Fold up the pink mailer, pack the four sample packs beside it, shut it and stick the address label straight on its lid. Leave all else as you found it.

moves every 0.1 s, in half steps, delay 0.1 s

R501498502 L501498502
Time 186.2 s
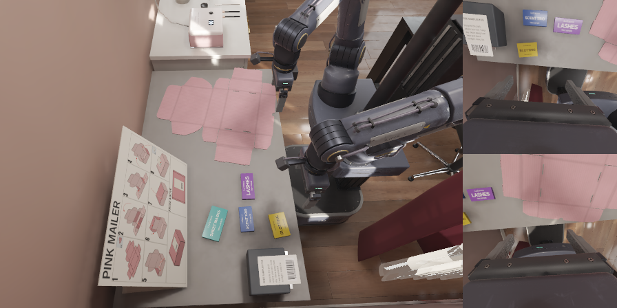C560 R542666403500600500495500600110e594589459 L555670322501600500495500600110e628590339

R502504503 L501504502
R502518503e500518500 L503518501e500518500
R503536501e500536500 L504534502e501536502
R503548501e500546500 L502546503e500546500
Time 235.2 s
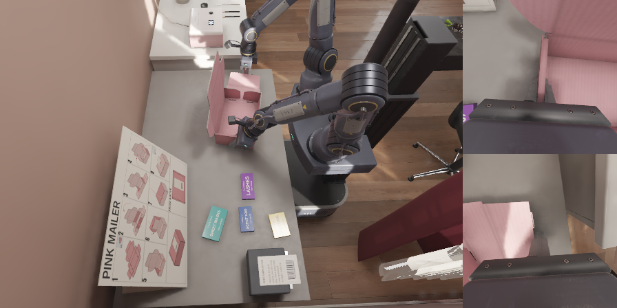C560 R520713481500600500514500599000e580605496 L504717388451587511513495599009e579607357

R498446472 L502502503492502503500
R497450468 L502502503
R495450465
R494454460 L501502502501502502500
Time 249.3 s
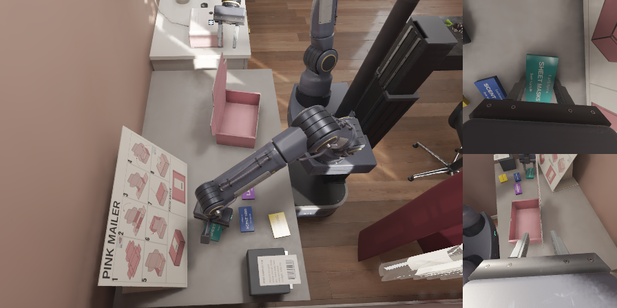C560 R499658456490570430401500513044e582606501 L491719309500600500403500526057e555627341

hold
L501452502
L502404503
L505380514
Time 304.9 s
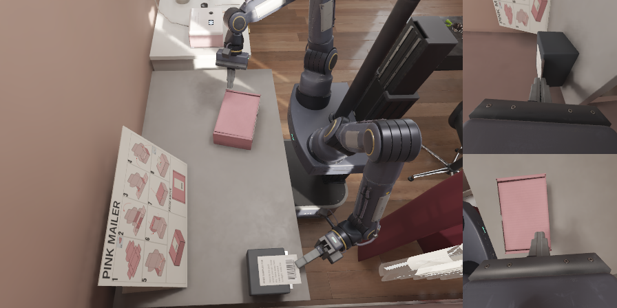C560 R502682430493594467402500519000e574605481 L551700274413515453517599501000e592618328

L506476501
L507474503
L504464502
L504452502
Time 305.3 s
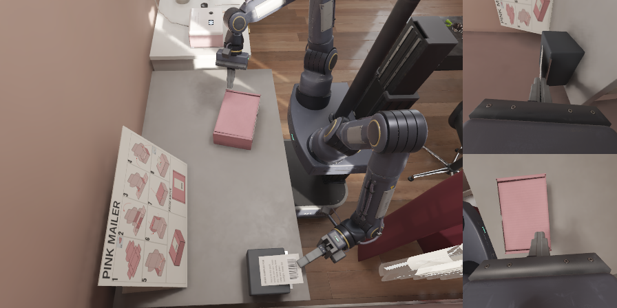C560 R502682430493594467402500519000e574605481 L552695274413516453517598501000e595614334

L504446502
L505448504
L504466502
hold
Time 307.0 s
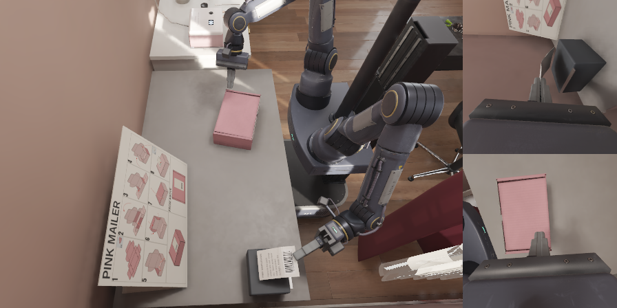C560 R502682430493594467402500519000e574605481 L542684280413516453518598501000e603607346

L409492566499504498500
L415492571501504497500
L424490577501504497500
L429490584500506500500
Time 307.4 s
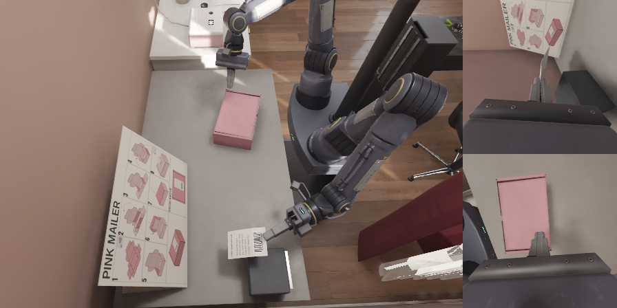C560 R502682430493594467402500519000e574605481 L523683293412517456519598500000e605606348

L437492588500504500500
L443494593499504498500
L452494599499504498500
L460494601500506500500
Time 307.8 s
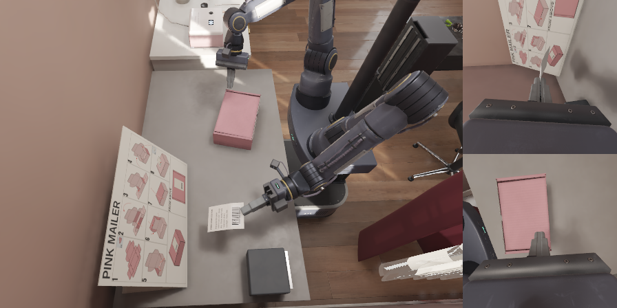C560 R502682430493594467402500519000e574605481 L509682312411518459520598499000e604607348

L469494607502506499500
L478496608501504497500
L484496611499504498500
L490498609499506498500
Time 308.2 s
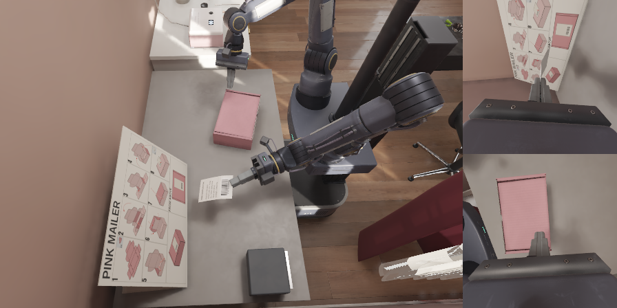C560 R502682430493594467402500519000e575605481 L503681334410520462522598498000e601607347

L487498611501506497500
L483500609501506497500
L482500607
L488502608500504500500e422510510
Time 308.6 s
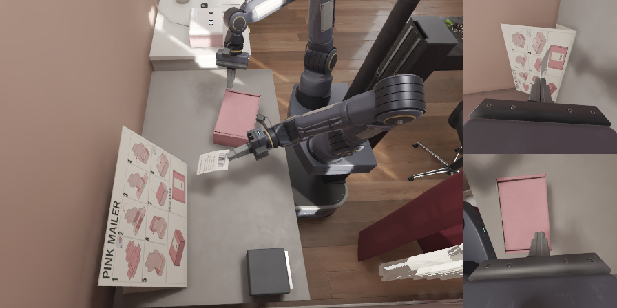C560 R502682430493594467402500519000e574605481 L500681357409521465523597497000e590608348

L497504612502506499500e423512519
L506504610501506497500e426510530
L518504610499506498500
L525504609499506498500
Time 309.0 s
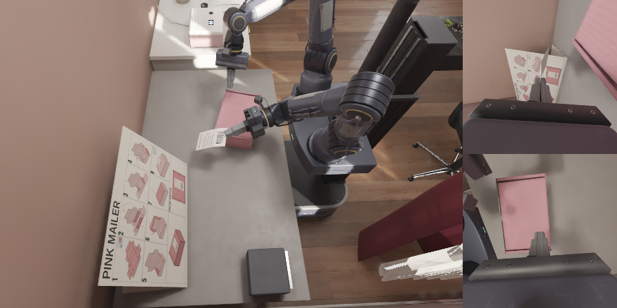C560 R502682430493594467402500519000e575605481 L499682380408522469525597496000e574610354

L535506603502506499500
L546506602502506499500
L555506593499504498500
L561506591499504498500
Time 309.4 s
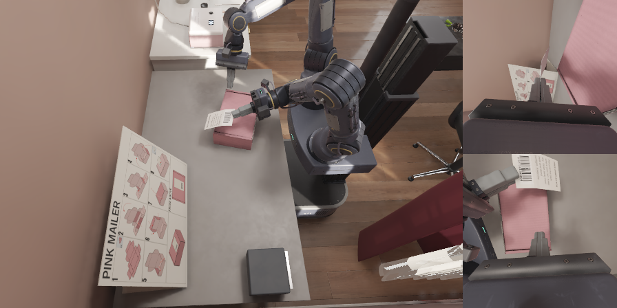C560 R502682430493594467402500519000e575605481 L507684402407524473526597496000e564611368

L568506584501504497500e473512580
R502500499 L568508577501504497500e490508580
R501514487507500500500 L548516547498504494500e504502558
R502526474515500497500 L521524520498502490500e507498527
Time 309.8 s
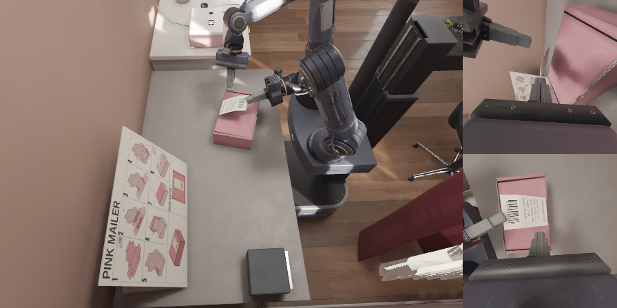C560 R502683430493594467402500519000e574605480 L521685419407525475527596494000e561613384

R500534466519500496500 L504530499498500487500
R499536467519500496500 L502530496499500484500
R499536471519500496500 L503528498497500485500
R500538476518500497500 L504526499498500487500
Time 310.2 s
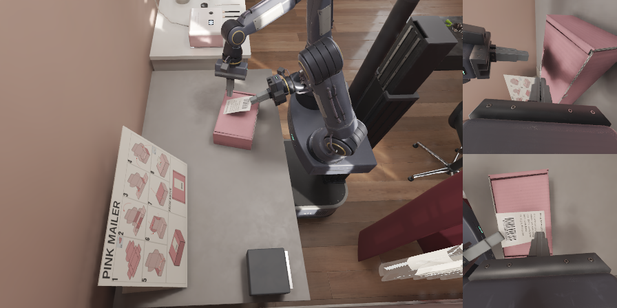C560 R502690424496598480402500519000e569607469 L522692419409534475537593492000e560613385

R501542484e485512457 L504528499498500487500
R502544492 L503526501498500487500
R503534498500500500500 L503516501499500491500
R503524501
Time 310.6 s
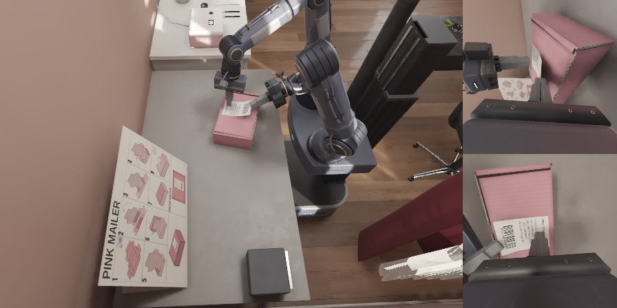C560 R502699421497599486402500519000e566609463 L523697419413542474545589491000e558615385

R503518501
R502516499
R502516499
hold
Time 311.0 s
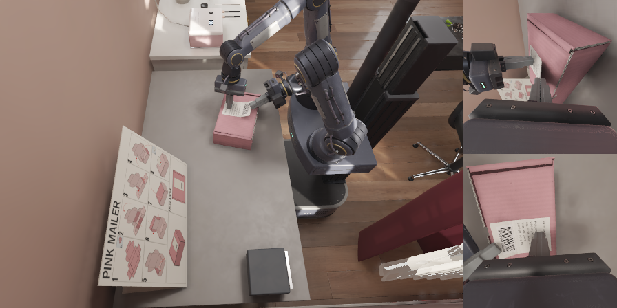C560 R502701421497599486402500519000e566609463 L523697419413542474546588491000e558614385

hold
hold
L503498501500500500510
L503496501
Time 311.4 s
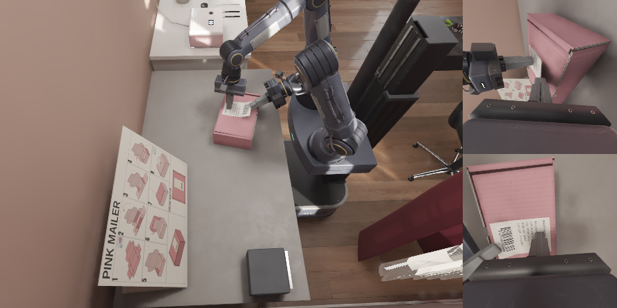C560 R502701421497599486402500519000e566609462 L523698419413542474546588491000e558615385

L503494501
L503492501
L506490498
L526472485
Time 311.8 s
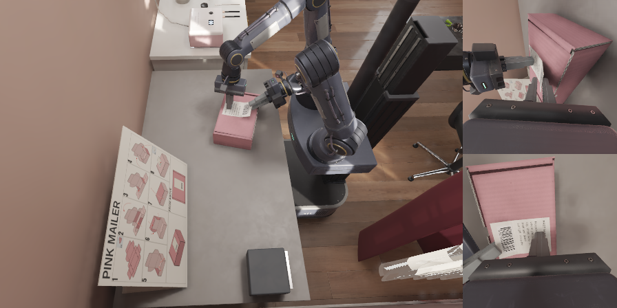C560 R502701421497599486402500519000e566609462 L523697419413543474546588491010e559614384

L540454467500498500500
L528450439500490500500
L503460413500480500500
L482472398500470500500
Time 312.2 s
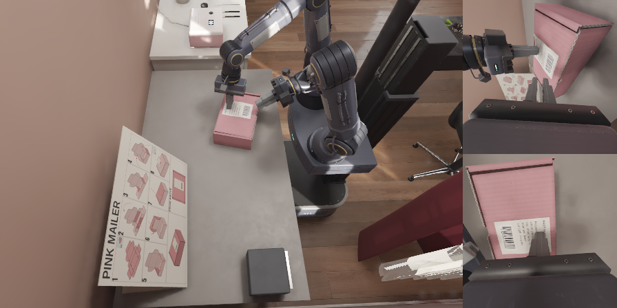C560 R502701421497599486402499519000e566609462 L528688410414543470546588493010e571608371

L475478398500466500500
L472480397498464501500
L474482403498466501500
L485488440500478500500
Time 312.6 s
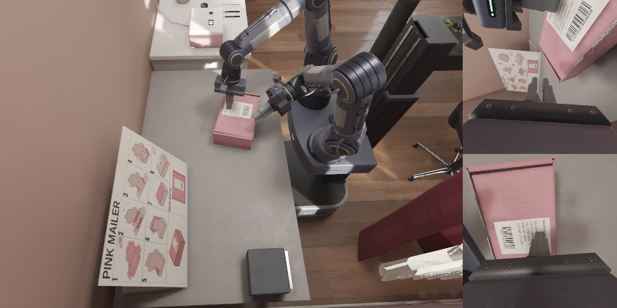C560 R502701421497599486402499519000e566609462 L523684389424542451547588504010e579607360

L496494476500490500500
hold
hold
R504498499
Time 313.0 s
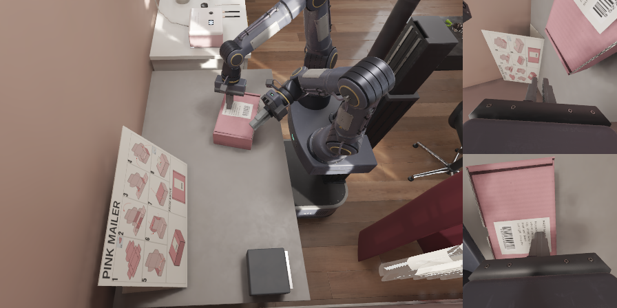C560 R502701421497599486402499519000e566609462 L522683384428542446546588507010e580607359

R513484498
R541482493
R567494488 L503498501
R552514491
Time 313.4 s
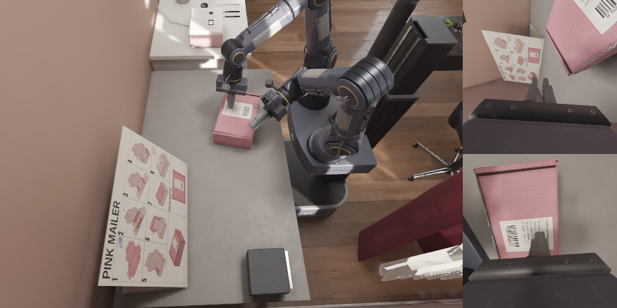C560 R507699420497599486402500519000e571607465 L521683384428542446546588507010e580607359

R522528497
R503522501
R500510500
R503498501
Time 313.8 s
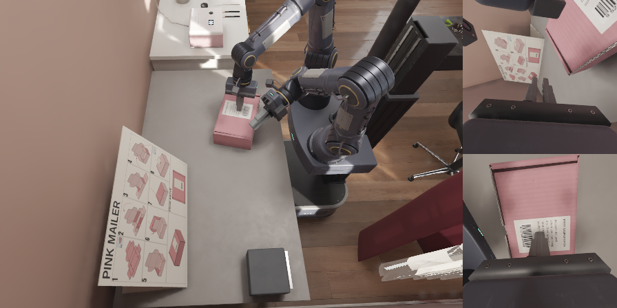C560 R512702419497599486402499519000e571607465 L522683384428542446546588507010e579607359

R512484499
R539482493
R562494488
R549514490
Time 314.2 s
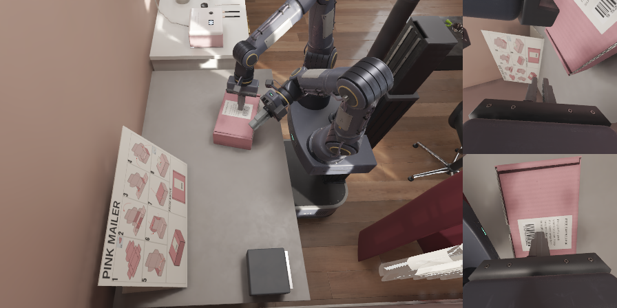C560 R517700418497599486402500519000e576605467 L521683384428542446546588507010e580607359

R518528497
R503522501
hold
hold
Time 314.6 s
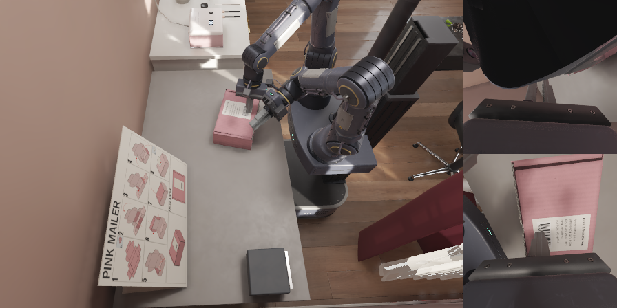C560 R521702417497599486402500519000e576605467 L522683384428542446546588507010e579607359

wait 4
R501484502e510498500 L500498500500500500540
R501454504500500500540 L500498500500500500540
R501430512496500501540 L503498501500500500540
R502430523493500500540 L504498502500500500540
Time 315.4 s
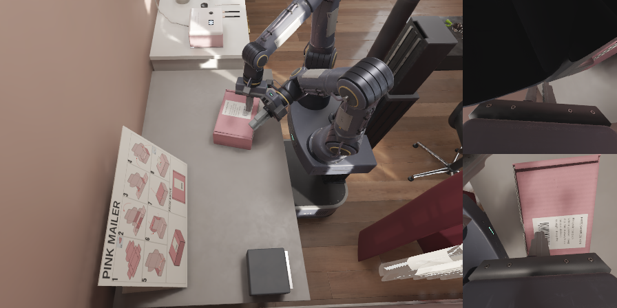C560 R521696417497599486402500519000e579604470 L521683383428542446546588507011e580607359

R503436537491500501540 L502498503500500500540
R503440547490500502540 L501498502500500500529
R504444548488500504527
R503448547488500504500
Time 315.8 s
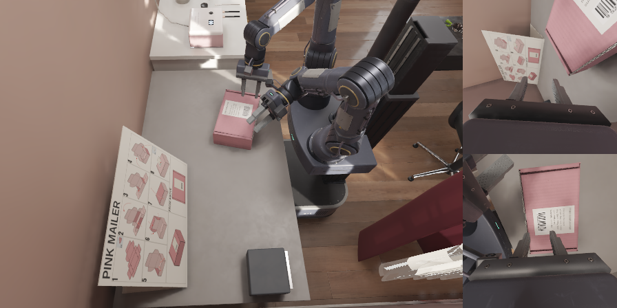C560 R521683425496598479402500519055e585603484 L521683384428543446547588507059e580607359

R503470529493500500500
hold
R502498499500500500500 L502500499
hold
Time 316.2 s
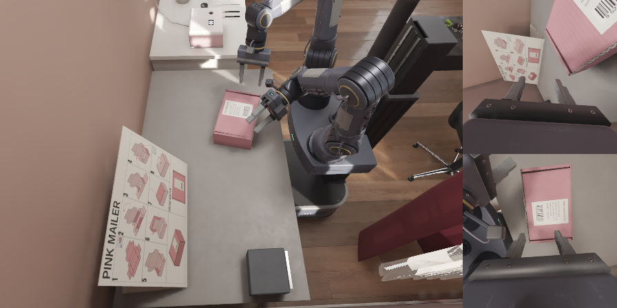C560 R521678430495597474402500519060e587603489 L521683384428543446547588507060e580607359

hold
hold
hold
hold
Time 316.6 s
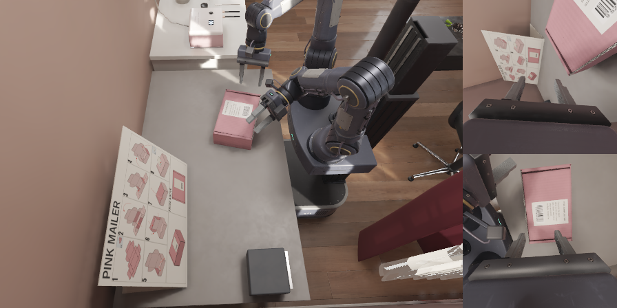C560 R521677430495597474402500519060e587603489 L521683384428543446547588507060e580607359

L502500499
hold
hold
hold
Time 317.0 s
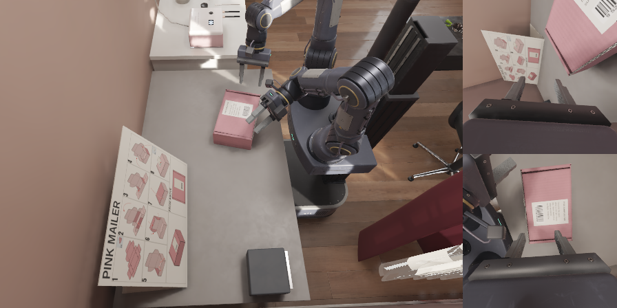C560 R521677430495597474402500519060e587603489 L521683384428543446547588507060e580607359

done
